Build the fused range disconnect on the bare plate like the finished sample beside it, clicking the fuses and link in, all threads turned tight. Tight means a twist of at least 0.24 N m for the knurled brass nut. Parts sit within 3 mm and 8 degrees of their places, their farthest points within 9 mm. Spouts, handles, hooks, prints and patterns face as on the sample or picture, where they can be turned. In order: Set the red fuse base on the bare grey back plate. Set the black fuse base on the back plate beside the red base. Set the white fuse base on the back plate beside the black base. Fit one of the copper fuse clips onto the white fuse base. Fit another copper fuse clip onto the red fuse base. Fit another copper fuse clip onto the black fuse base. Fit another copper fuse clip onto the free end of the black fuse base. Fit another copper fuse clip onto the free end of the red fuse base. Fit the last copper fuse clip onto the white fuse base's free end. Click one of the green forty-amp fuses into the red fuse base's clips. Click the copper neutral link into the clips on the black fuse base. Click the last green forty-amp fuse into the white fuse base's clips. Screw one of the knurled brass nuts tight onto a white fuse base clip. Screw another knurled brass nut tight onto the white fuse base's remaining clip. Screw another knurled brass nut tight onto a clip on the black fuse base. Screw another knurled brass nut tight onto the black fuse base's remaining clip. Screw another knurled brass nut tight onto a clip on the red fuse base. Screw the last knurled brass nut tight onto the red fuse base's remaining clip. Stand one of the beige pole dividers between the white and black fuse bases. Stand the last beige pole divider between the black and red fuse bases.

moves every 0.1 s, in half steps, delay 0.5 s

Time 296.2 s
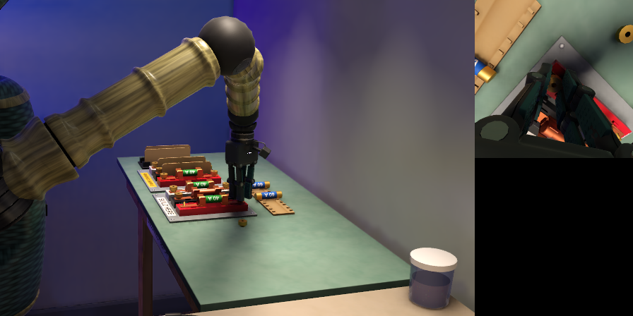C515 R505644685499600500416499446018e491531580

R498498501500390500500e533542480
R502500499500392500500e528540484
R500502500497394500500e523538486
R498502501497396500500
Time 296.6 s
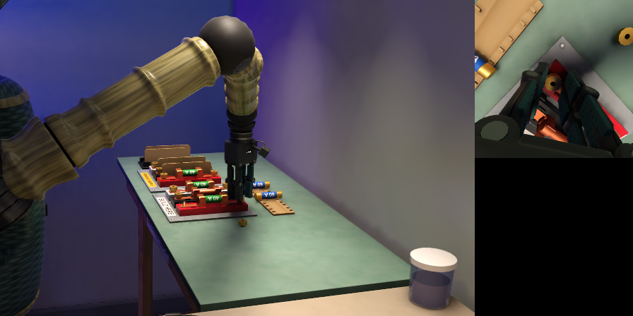C515 R505643685500600500447500415026e497537576

R498500501500396500500e518534490
R500500500500396500500e520536486
R502500499500396500500
R500500500498396501500e515532493
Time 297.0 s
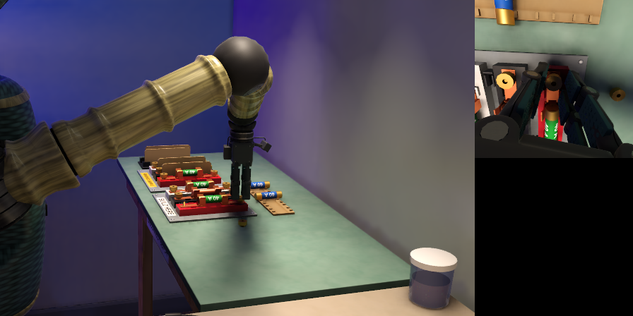C515 R505643685500600500527500404026e503546572

R498500501497394500500
R500502500498396501500e513532494
R500500500500396500500e514532491
R499500498500396500500
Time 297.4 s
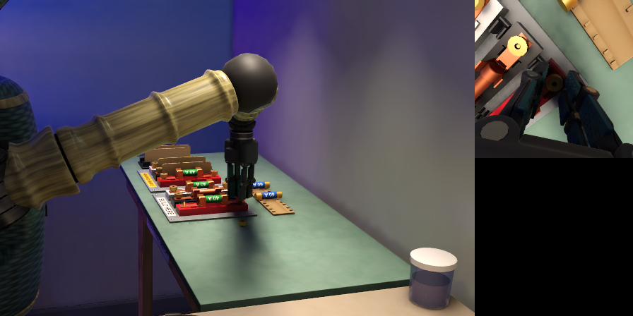C515 R505643685500600500592500460026e507553570

R498500501500394500500e509526495
R498500501498394501500e510530497
R500504500498396501500e509528498
R500502500500412500500
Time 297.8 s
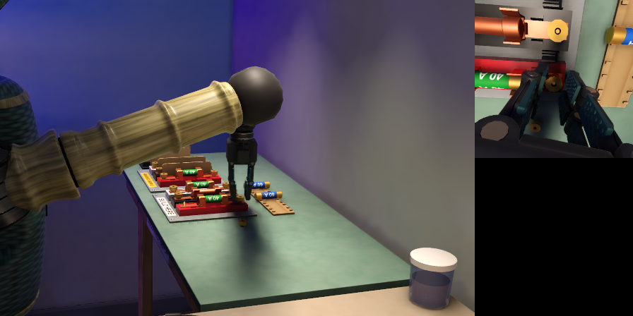C515 R505643685500600500593500537026e510560568

R497502500500452500500
hold
hold
hold
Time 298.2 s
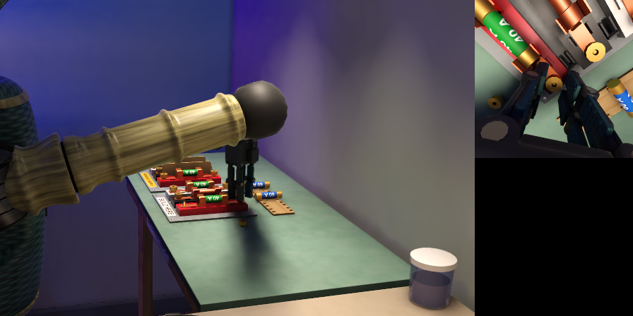C515 R505643685500600500547500588026e512565567

R500498500502544499474e498494501
R501498502502586499500e495486504
R500498500500602500500e494482505
R500500500500604500500
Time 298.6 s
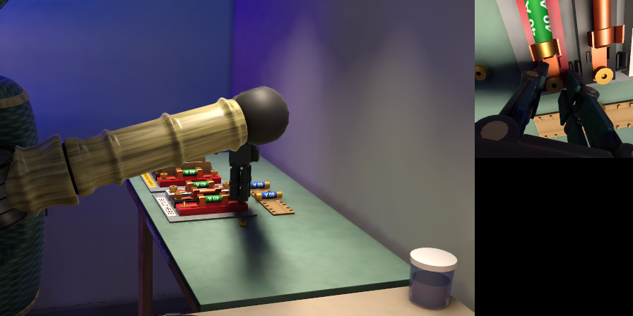C515 R505643685500600500518500598026e512566567

R500498500502604499500e491474505
R500498500502604499500
R500498500500604500500e490474506
R500498500502604499500
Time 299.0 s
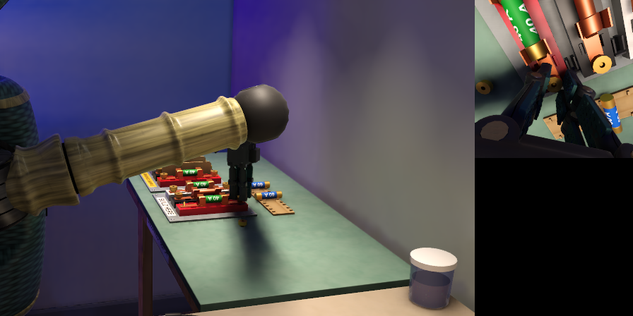C515 R505643685500600500564500577018e511564568

R500498500502604499500e488470507
R500498500502604499500e488472507
R500498500502604499500
R500496500502604499500e484466508
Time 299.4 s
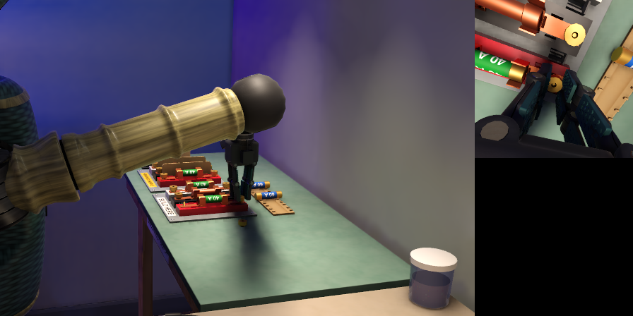C515 R505644685500600500600500509018e509558569

R500496500502604499500
R500496500502606499500e479464509
R500496500502608499500e478464511
R500500500500496500500
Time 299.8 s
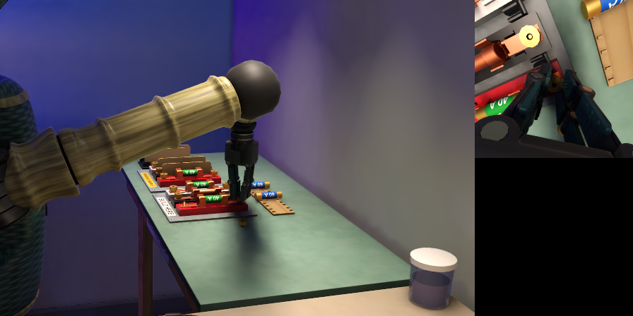C515 R505644685500600500583500444018e506551571

hold
hold
hold
hold
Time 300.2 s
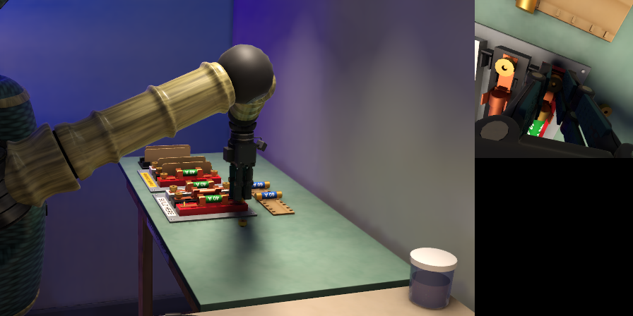C515 R505644685499600500520500402018e502545573

R500500500500494500510
R500496500500496500508
R500482500500496500500e502498496
R497464497499490498500e501490489
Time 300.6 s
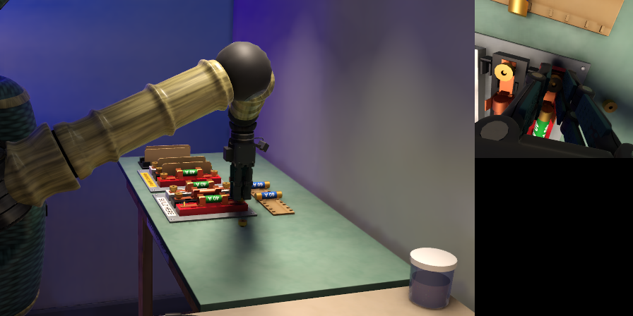C515 R505644685499600500529500404018e502546573

R499454480499466498500e507488471
R501454460498438501513e514490452
R503470448498420501500e522500440
R502486443498414501500e526512437
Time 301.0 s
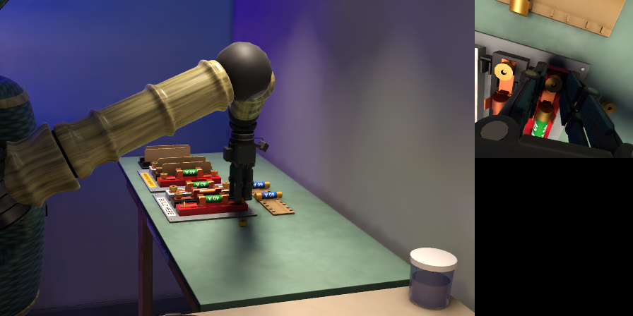C515 R505642685499600500531500405026e503545572

R502498443498416501500e527520439
R502502446498414501500e524520441
R503506448498414501500e522522445
R502514449498416501500e522528448
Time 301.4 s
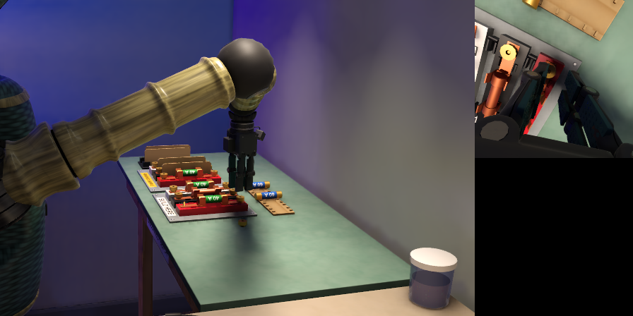C515 R505633678500600500566500425039e505543563

R500528453498416501500e523534452
R501536460498420501500e520536462
R501542473498432501500e517536473
R500542484500446500500e513534484
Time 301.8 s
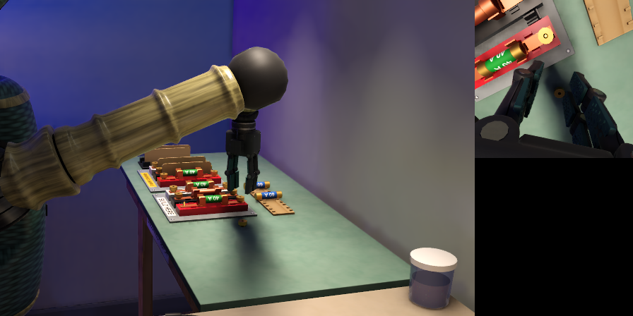C515 R506633667500600500596500472039e511548550

R499536493500460500500
R499526496500474500500
R500514500500488500500
R500504500
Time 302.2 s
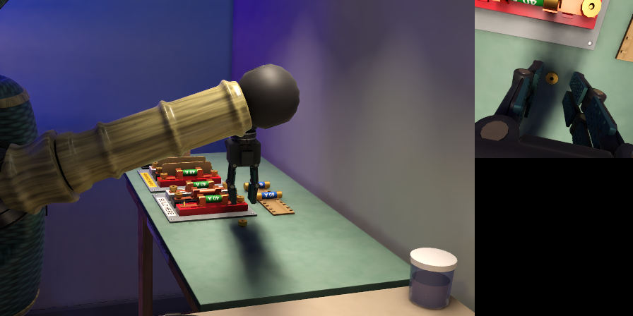C515 R506641657500600500593500538039e515555541

hold
hold
R500506500500504500500
R503514500498506501500
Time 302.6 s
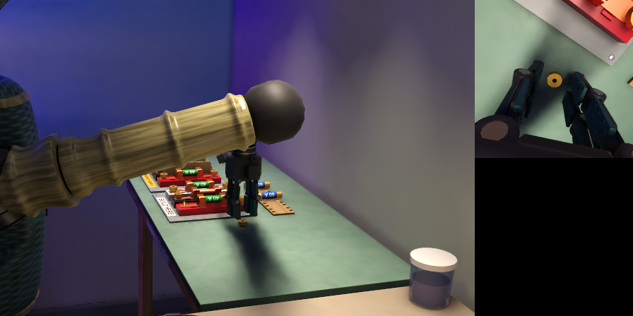C515 R506647656500600500582500557039e516560541

R503520500
R500518500500502500475
R497512500
hold
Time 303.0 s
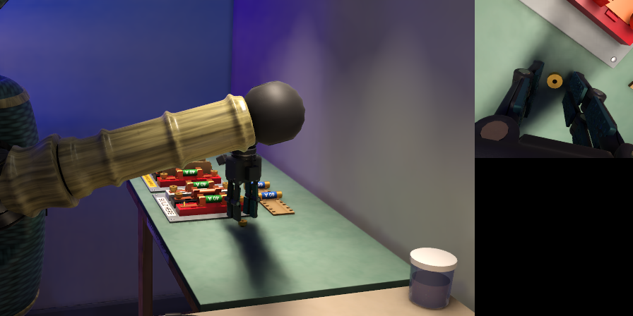C515 R506647656500600500583500556039e516560541

R500502500
hold
hold
R500500500500500500494
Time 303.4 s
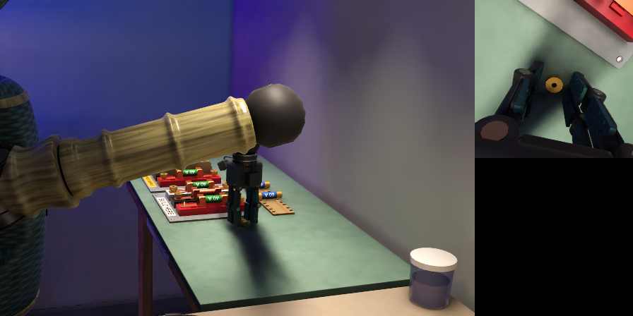C515 R506651656500600500584500554019e517561541

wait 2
R500484500500490500500e500500497
R498464501500478500500e499494493
R490446506500454500500e496484495
R479438509500432500500e496484501
R469444516500420500500e496490508
